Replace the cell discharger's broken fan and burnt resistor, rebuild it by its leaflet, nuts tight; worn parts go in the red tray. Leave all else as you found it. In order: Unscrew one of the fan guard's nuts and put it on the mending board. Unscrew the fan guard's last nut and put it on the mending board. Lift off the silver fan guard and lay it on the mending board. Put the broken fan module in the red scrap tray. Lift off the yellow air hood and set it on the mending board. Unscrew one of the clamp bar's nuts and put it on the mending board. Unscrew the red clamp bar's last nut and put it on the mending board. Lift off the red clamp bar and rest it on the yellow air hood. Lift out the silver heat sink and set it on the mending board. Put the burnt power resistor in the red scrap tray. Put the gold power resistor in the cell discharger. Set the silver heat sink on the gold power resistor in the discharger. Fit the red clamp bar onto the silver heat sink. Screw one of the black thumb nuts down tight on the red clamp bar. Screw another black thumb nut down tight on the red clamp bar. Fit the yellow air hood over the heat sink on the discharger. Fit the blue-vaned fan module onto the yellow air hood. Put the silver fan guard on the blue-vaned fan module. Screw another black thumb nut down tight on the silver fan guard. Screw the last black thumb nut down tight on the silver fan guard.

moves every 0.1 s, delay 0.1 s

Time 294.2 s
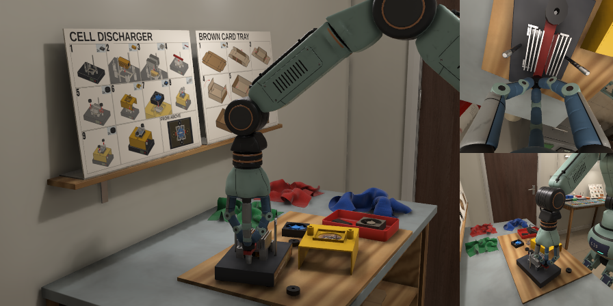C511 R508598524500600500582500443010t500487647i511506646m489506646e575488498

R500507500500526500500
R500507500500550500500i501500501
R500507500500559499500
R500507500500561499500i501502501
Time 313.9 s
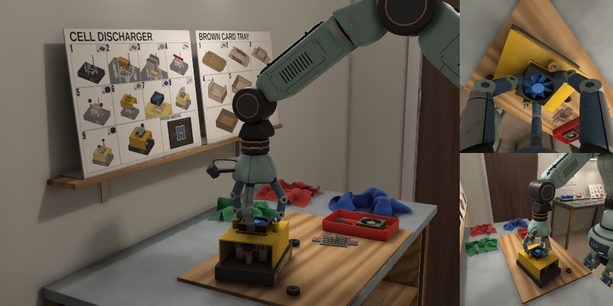C511 R512594536500600502530499595060t500468646i535521646m465521646e578486502

hold
Rt500506498i484494496m516494496
R500500500t500501500i496499500m504499500
Rt500498500i501501500m499501500
Rt500497500i503502500m497502500
Rt500491500i505503500m495503500
Rt500488501i506504500m493504500
Ri504502500m496502500
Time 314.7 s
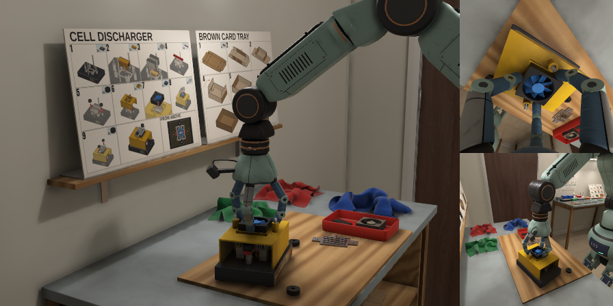C511 R512594536500600502530499595070t500461646i539523647m461523647e579486502

Ri500499500m501499500
R500494500
R500484501t500501500i499499500m501499500
R506478505500496500500t500512500i489494500m510494500
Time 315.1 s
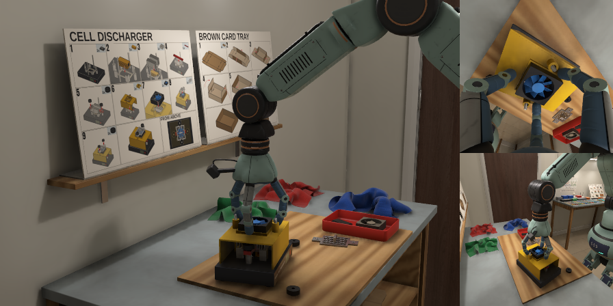C511 R512592536500600502530499595077t500454647i541523647m460524647e580485501

R515476512500488500500m510494500
R526483520500479499500t500513500i489494500m510494500
R533493527500472499500t500513500i489494500m511494500
R538505531500468499500t500513500i489494500m511494500
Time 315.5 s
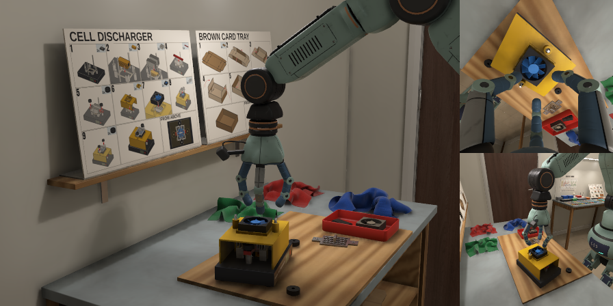C511 R518584541499600502513498599055t500466647i532518647m468519647e585481502

R539517532499465499500t500506500i489494500m511494500
R538523530499464499500t500506500i495497500m505497500
R539526531500463500500i495497500m505497500
R540526532500463500500t500505498i496497498m504497498
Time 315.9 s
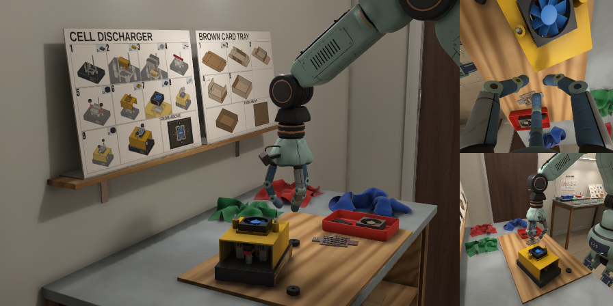C511 R536591556500600501457499590029t500478647i520512647m480512647e591480509

R541526533500463500500t500509496i489493495m511493495
R540526532500463500500t500499500i499500500m501499500
R536524529500466500500t500497501
R530519523500472499500
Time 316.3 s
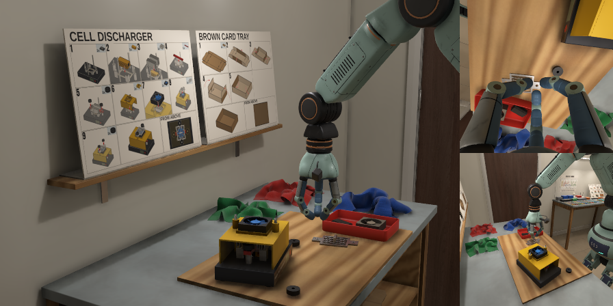C511 R552601568499600500420499560014t500485645i513507644m487508644e594483516

R522513517500480499500i502501501
R512508510501488500500
hold
hold
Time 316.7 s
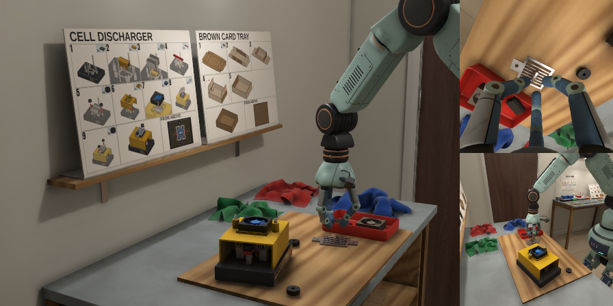C511 R562608576500600500405500532023t500480646i517510647m483510646e596486522

R500501500
R500508500
R500515499
R500517499500499500500
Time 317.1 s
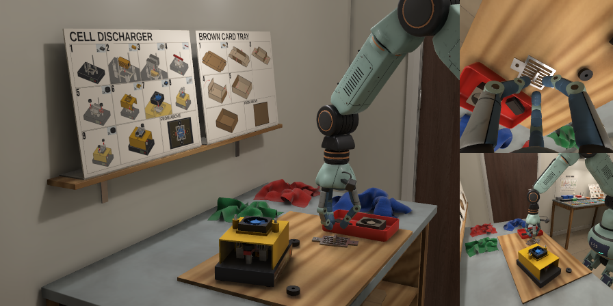C511 R562609576500600500405500532023t500480646i517510647m483510646e596487523

R500514500t500504500i496497500m504498500
R500509500500500500500
Rt500504500i495497500m504497500
R500501500t500504500i495497500m504497500
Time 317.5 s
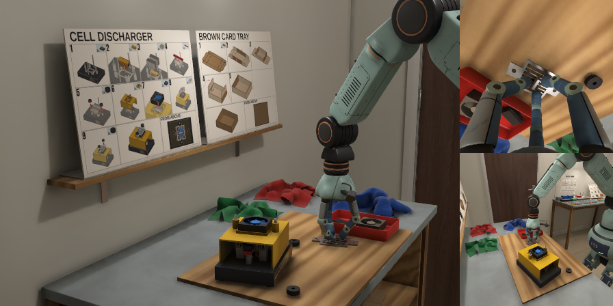C511 R562615576500600500405500531017t500483646i514508647m486508647e594490525

R500501500t500504501i495497500m504497500
R500502500t500504501i495497500m505497500
Rt500499500i499499499m505497500
Rt500499499m505497499
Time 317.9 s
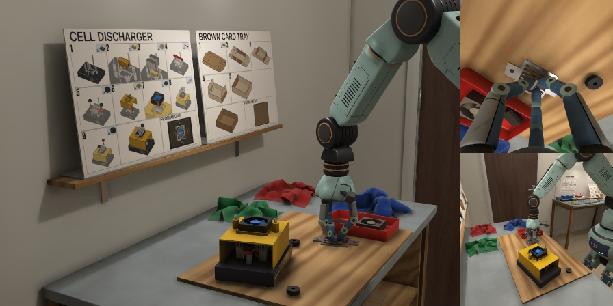C511 R562616576500600500405500531009t500486647i510506647m489506647e594490525

R500502500m506496499
Rt500506498i495497498m505497497
Rt500513495i487493493m511493492
Rt500518492i480489488m517489487
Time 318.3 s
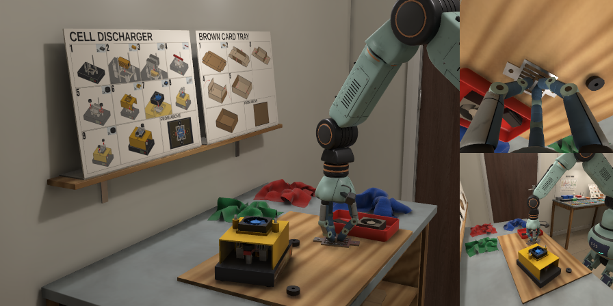C511 R562616576500600500405500531005t500486647i508505646m494504647e594490526

Rt500517491i481488487m518488486
hold
R500498500
R500492500t500516491
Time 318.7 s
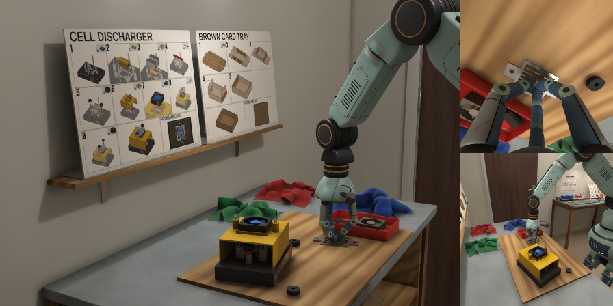C511 R562616576500600500405500531001t500488646i506505645m495504646e594490526

R499486499
R496481497
R490477492
R480475485
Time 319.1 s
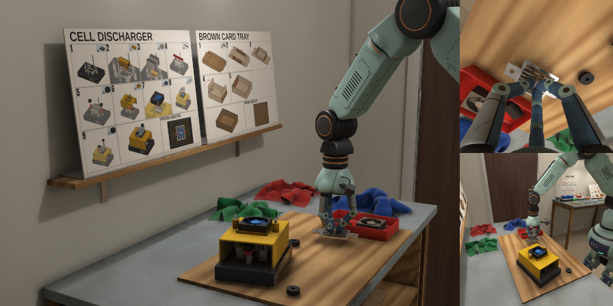C511 R560608575500600500405500531001t500488646i506505645m495504646e595486522

R472475479
R468474475
R466473473
R465473473
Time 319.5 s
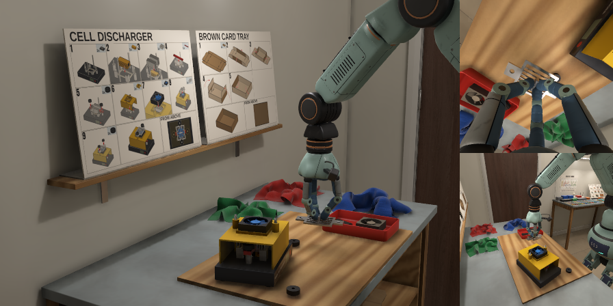C511 R548599566500600500405500531001t500488646i506505645m495504646e594482515

R465472473
R465473474
R464476473
R463482472500499500500
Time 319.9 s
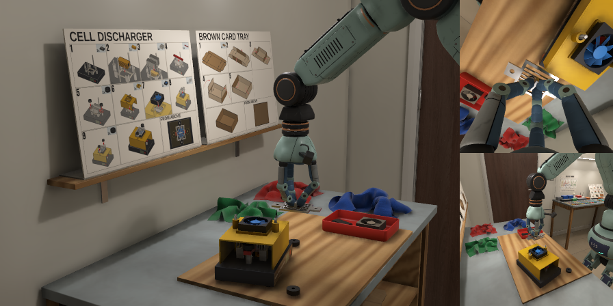C511 R531585552500600500405500531001t500488646i506505645m495504646e590479506

R463489471
R463495471
R467499475
R477502482
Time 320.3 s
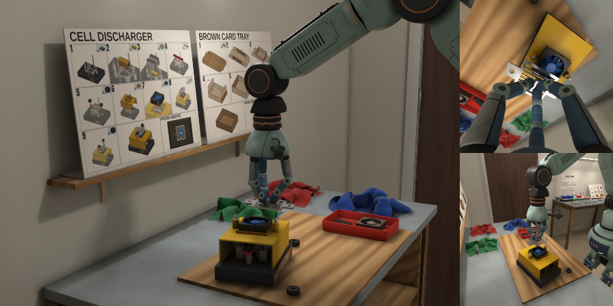C511 R517582542500600501405500530001t500488646i506505645m495504646e585481502

R486503489
R494502495
hold
R500500501500500501500
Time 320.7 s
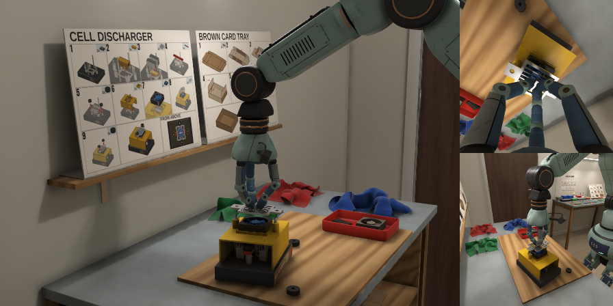C511 R512583537500600500405500530001t500488646i506505645m495504646e581484501

hold
hold
R500500500
R499502500499500499500
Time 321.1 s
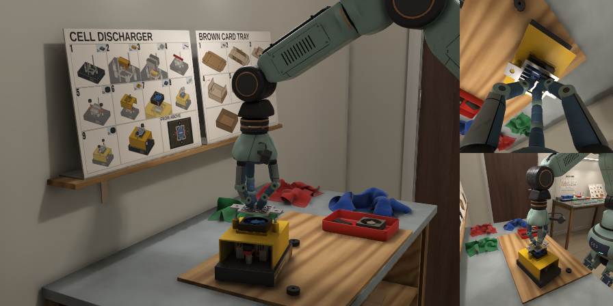C511 R512583538499600500405499530001t500488646i506505645m495504646e582483501

R499504500498499499500
R499505500498499499500
R499505500498499499500
R499505500
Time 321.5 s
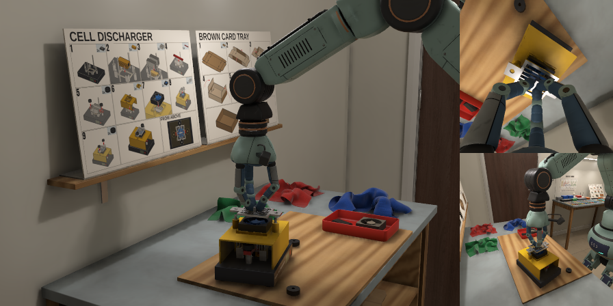C511 R511585537501600498404502529001t500488646i506505645m495504646e580485502

R499504500499500499500
R500504500
R500505500
R500505500
